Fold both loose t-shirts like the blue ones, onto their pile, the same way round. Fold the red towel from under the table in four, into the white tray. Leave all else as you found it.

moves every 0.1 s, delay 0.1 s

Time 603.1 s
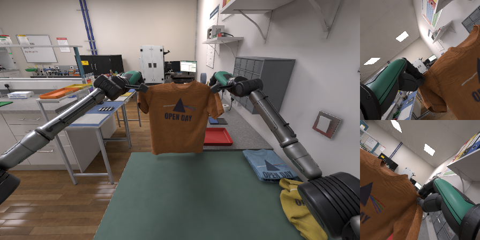C525 R540537416481567572482426564000t515548621i520561626m503556624r488552622l472554609e579564296 L459537414511567574490574434000t514455623i521450625m503448626r487453622l473451610e414552292 E500524

E500548
E500570
E500574
E500554
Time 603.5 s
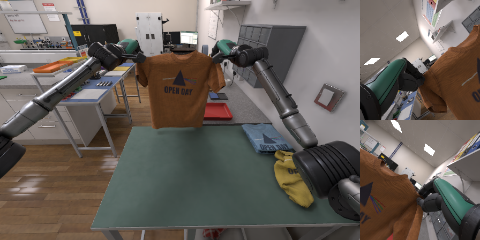C539 R541532418481567572483426565000t515548621i520561626m503556624r488552622l472554609e579558298 L460531416511567574490574434000t514455623i521450625m503448626r487453622l473451610e414546295 E500538

hold
hold
hold
hold
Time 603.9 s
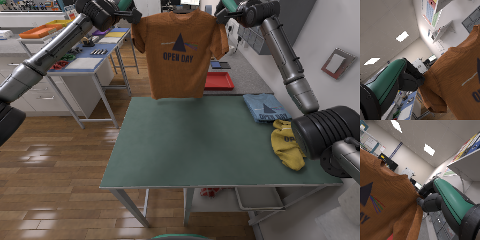C545 R541530419481567572483426565000t515548621i520561626m503556624r488552622l472554609e579556299 L460529418511567574490574434000t514455623i521450625m503448626r487453622l473451610e414544296 E500544

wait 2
R500505494499500500500 L500507494499500500500
R500511489 L500514489
R501514487499500499500 L499517487499500500500
R501514487498500499500 L500517487498500500500
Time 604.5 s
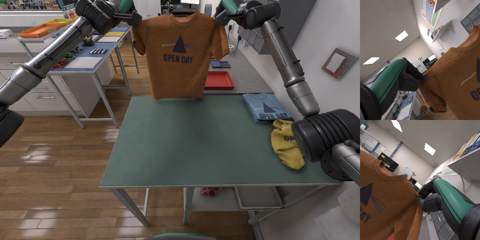C545 R541532417481567571483426565000t515548621i520561626m503556624r488552622l472554609e580559297 L460533415511567573490574433000t514455623i521450625m503448626r487453622l473451610e412547294 E500544

R500514487 L500517487e490507492
R500514487498500500500 L500517487498500500500
R500514487 L500516487
R500514486 L501516487499500501500
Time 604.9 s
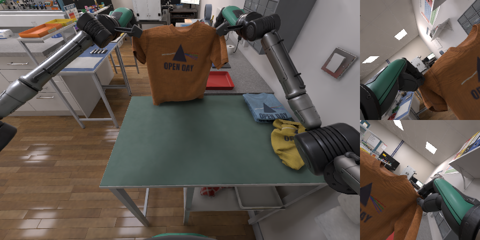C545 R541539411482569570482428567000t515548621i520561626m503556624r488552622l472554609e583565294 L460540410511569571490572432000t514455623i521450625m503448626r487453622l473451610e408550291 E500544

R500516485499500499500 L500515486499500501500
R501516486498500499500 L500515486498500500500
R500515486 L500516486
R500515486 L500516486499500500500
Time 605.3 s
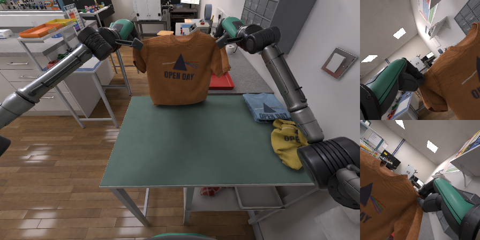C545 R541546405482571569482429568000t515548621i520561626m503556624r488552622l472554609e586571289 L460547404511571570489571430000t514455623i521450625m503448626r487453622l473451610e405554287 E500544

R501516486499500500500 L500515486
R501516485498500500500 L500515486499500500500
R500517481 L500517483498500500500
R500518477498500499500 L500519478498500500500
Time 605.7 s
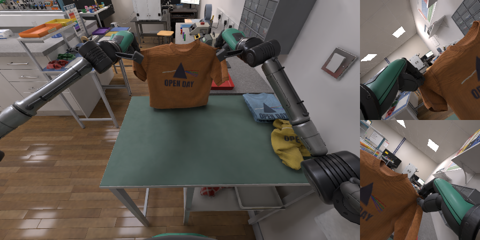C545 R541553399482572567482430569000t515548621i520561626m503556624r488552622l472554609e588576284 L460554398511571569489570430000t514455623i521450625m503448626r487453622l473451610e401558282 E500544

R500519476 L500518476498500501500e488504485
R500519476498499499500 L500518476498500501500e488503485
R501519476 L500519477498500500500e490504485
R501520476498500500500 L501519477498500500500
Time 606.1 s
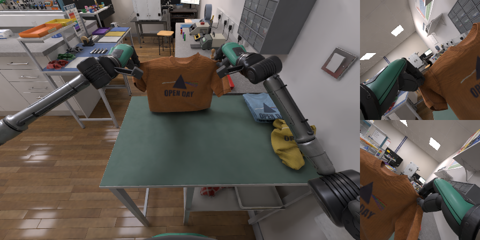C545 R541562388483574565480432571000t515548621i520561626m503556624r488552622l472554609e593584273 L460564387510574567489568427000t514455623i521450625m503448626r487453622l473451610e396561274 E500544

R500520476498500500500 L501518477498500500500
R500520476498500499500 L500519476498500500500
R500519476498500499500 L500519476498500500500
R501519476498500499500 L500519477498500501500
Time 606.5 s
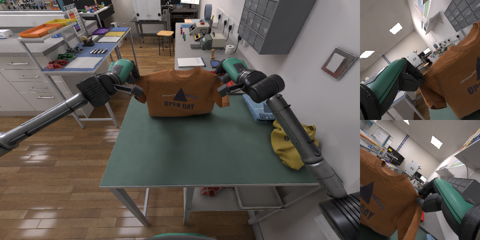C545 R542570378483575564480434573000t515548621i520561626m503556624r488552622l472554609e595588265 L461571378510575565489566426000t514455623i521450625m503448626r487453622l473451610e393563268 E500544

R500520477497500500500 L500519478497500501500
R500520477497500500500e508504478 L501520477497500500500
R501520477497500499500 L501520477498500500500
R501520476 L501519477498500500500
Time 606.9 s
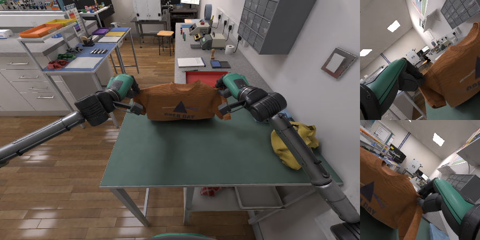C545 R542579368484577561480437575000t515548621i520561626m503556624r488552622l472554609e598591255 L461580367510577563488563424000t514455623i521450625m503448626r487453622l473451610e389564262 E500544

R500520476498500499500 L500519477497500501500
R500520476497500499500 L500519477497500501500e493496488
R500519476 L500520477497500500500e493496488
R500519477498500500500 L500520477e495498488
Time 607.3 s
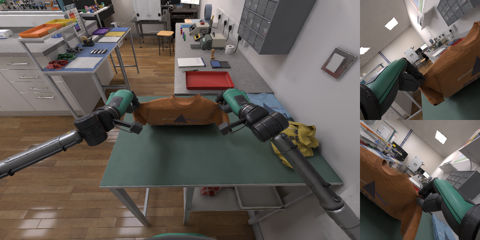C545 R542589356485580558479440577000t515548621i520561626m503556624r488552622l472554609e600593241 L461590356509580560488560421000t514455623i521450625m503448626r487453622l473451610e386564254 E500544

R500519478497500499500 L501518478498500500500
R501517479497500499500 L500516480497500501500
R501517479 L500516480497500501500
R500517479498500499500 L500516480498500500500
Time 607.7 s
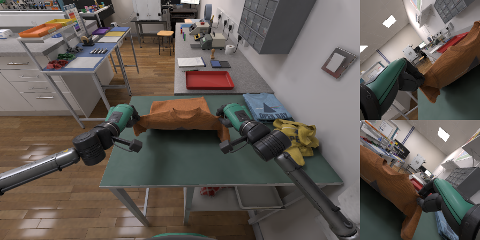C545 R542596347485582556479442579000t515548621i520561626m503556624r488552622l472554609e601593233 L461597348509582557487558419000t514455623i521450625m503448626r487453622l473451610e385563251 E500544

R500516479497500499500 L501516480498500500500
R500516479497500500500 L501516480497500501500
R500517479497500500500 L500516480497500501500
R500516480498500499500 L500514481498500500500
